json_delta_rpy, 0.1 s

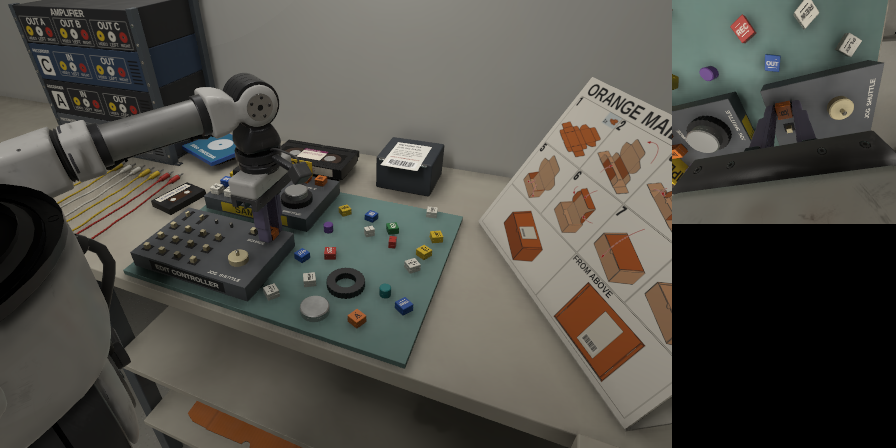R 681 213 39, 0 0 -100, -99 -12 0, 24. Base. Camera 227 -218 470, 69 45 -57, 52 -85 -4

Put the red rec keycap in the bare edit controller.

{"arm": {"position": {"x": 0.0, "y": 0.0, "z": 4.5}, "grip": 0.31}}
